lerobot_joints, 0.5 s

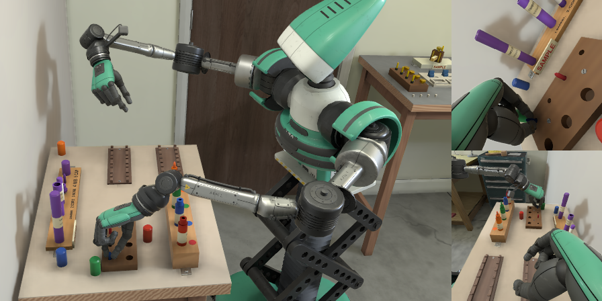R joints 97 49 -65 57 126 -102 -26, 530 -270 186, -48 31 -82, 53 85 0, 21, tips 15 22 124, 15 72 126, 7 43 74, -10 40 66, -22 39 60. L joints 89 33 -79 75 54 -54 11, 712 143 30, 26 24 -94, -84 52 -11, 0, tips 15 -37 124, 17 -53 126, 6 -44 72, -10 -40 64, -21 -39 58. Torso joints 220. Base. Camera 956 1001 843, -45 -73 -51, -88 47 9
{"right_j1.pos": 97.1, "right_j2.pos": 49.3, "right_j3.pos": -65.1, "right_j4.pos": 57.3, "right_j5.pos": 126.5, "right_j6.pos": -102.0, "right_j7.pos": -26.0, "right_grip.pos": 22, "right_thumb_x.pos": 15.0, "right_thumb_y.pos": 22.0, "right_thumb_z.pos": 124.2, "right_index_x.pos": 15.1, "right_index_y.pos": 72.0, "right_index_z.pos": 125.7, "right_middle_x.pos": 6.7, "right_middle_y.pos": 43.4, "right_middle_z.pos": 73.9, "right_ring_x.pos": -10.2, "right_ring_y.pos": 40.1, "right_ring_z.pos": 66.0, "right_little_x.pos": -21.5, "right_little_y.pos": 39.2, "right_little_z.pos": 59.6, "left_j1.pos": 89.4, "left_j2.pos": 33.1, "left_j3.pos": -79.3, "left_j4.pos": 74.8, "left_j5.pos": 53.5, "left_j6.pos": -53.9, "left_j7.pos": 11.5, "left_grip.pos": 0, "left_thumb_x.pos": 14.8, "left_thumb_y.pos": -36.5, "left_thumb_z.pos": 124.1, "left_index_x.pos": 16.6, "left_index_y.pos": -53.4, "left_index_z.pos": 125.6, "left_middle_x.pos": 6.3, "left_middle_y.pos": -43.6, "left_middle_z.pos": 72.0, "left_ring_x.pos": -9.6, "left_ring_y.pos": -40.1, "left_ring_z.pos": 64.0, "left_little_x.pos": -20.8, "left_little_y.pos": -39.1, "left_little_z.pos": 57.7, "t1.pos": 220.4, "forward.pos": 0.0, "left.pos": 0.0, "turn_left.pos": 0.0}

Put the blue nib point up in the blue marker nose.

{"right_j1.pos": 97.1, "right_j2.pos": 49.4, "right_j3.pos": -65.1, "right_j4.pos": 57.4, "right_j5.pos": 126.5, "right_j6.pos": -102.0, "right_j7.pos": -26.0, "right_grip.pos": 22, "right_thumb_x.pos": 15.3, "right_thumb_y.pos": 22.3, "right_thumb_z.pos": 124.2, "right_index_x.pos": 15.5, "right_index_y.pos": 72.5, "right_index_z.pos": 124.9, "right_middle_x.pos": 6.7, "right_middle_y.pos": 43.5, "right_middle_z.pos": 74.1, "right_ring_x.pos": -10.3, "right_ring_y.pos": 40.1, "right_ring_z.pos": 65.2, "right_little_x.pos": -21.2, "right_little_y.pos": 39.2, "right_little_z.pos": 59.8, "left_j1.pos": 90.8, "left_j2.pos": 33.2, "left_j3.pos": -78.4, "left_j4.pos": 75.3, "left_j5.pos": 54.7, "left_j6.pos": -55.8, "left_j7.pos": 10.7, "left_grip.pos": 0, "left_thumb_x.pos": 15.8, "left_thumb_y.pos": -42.5, "left_thumb_z.pos": 123.1, "left_index_x.pos": 17.0, "left_index_y.pos": -48.4, "left_index_z.pos": 124.0, "left_middle_x.pos": 6.3, "left_middle_y.pos": -43.7, "left_middle_z.pos": 66.3, "left_ring_x.pos": -9.5, "left_ring_y.pos": -41.0, "left_ring_z.pos": 59.3, "left_little_x.pos": -20.8, "left_little_y.pos": -40.2, "left_little_z.pos": 54.1, "t1.pos": 220.4, "forward.pos": -0.1, "left.pos": 0.0, "turn_left.pos": 0.0}
